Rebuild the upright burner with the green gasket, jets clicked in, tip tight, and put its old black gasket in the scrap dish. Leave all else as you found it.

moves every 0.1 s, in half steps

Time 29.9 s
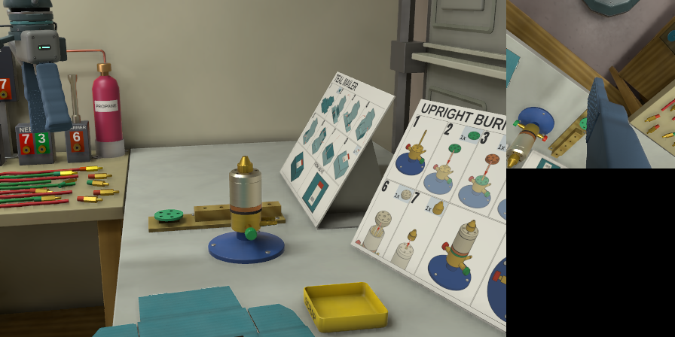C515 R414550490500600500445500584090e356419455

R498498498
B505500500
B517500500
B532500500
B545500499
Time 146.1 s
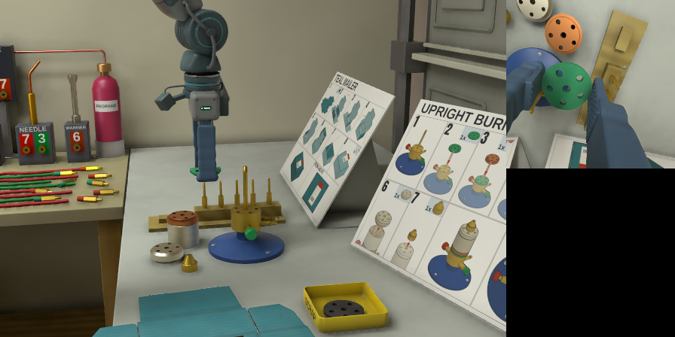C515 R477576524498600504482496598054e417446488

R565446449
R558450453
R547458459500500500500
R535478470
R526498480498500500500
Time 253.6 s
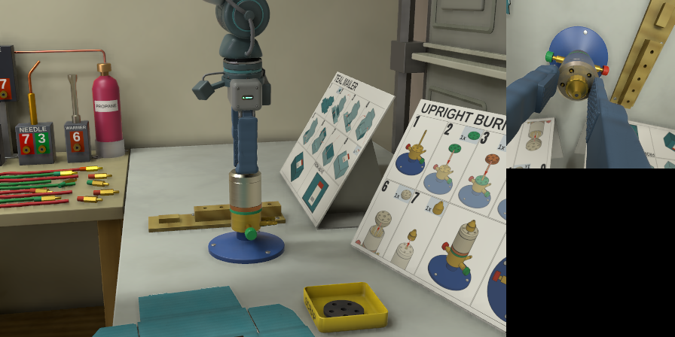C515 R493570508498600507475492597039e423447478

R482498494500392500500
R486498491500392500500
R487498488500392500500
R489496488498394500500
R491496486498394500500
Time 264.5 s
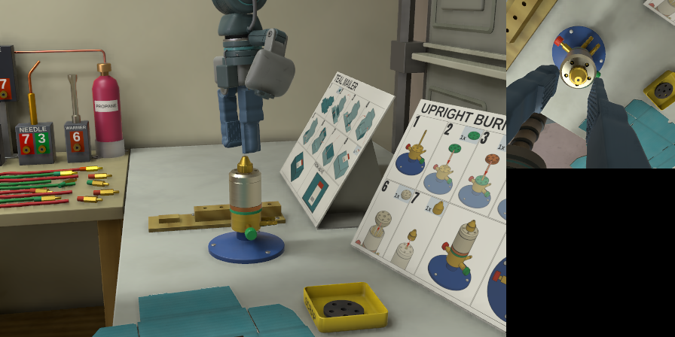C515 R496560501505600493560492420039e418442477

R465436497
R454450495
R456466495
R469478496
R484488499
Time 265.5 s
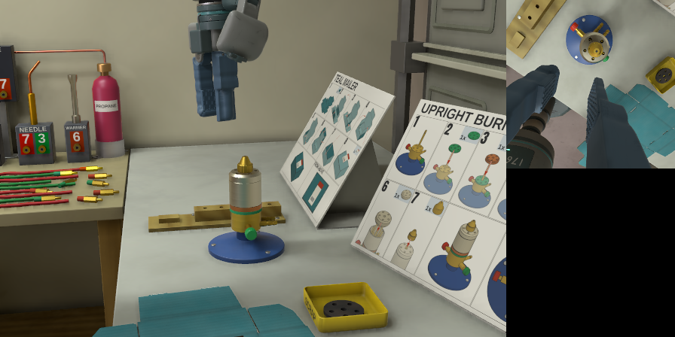C515 R486548500505600493560492420039e408433475

hold
hold
hold
hold
hold
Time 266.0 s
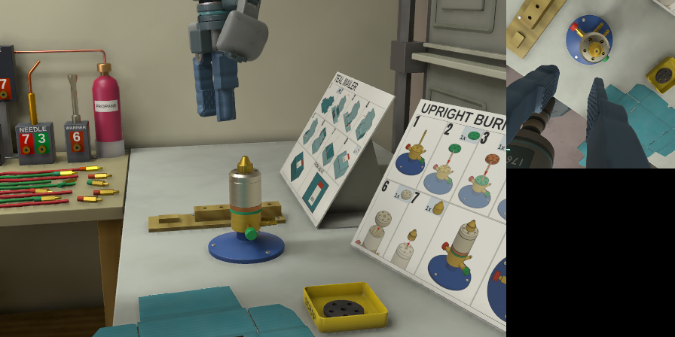C515 R486548500505600493560492420039e408433475

done
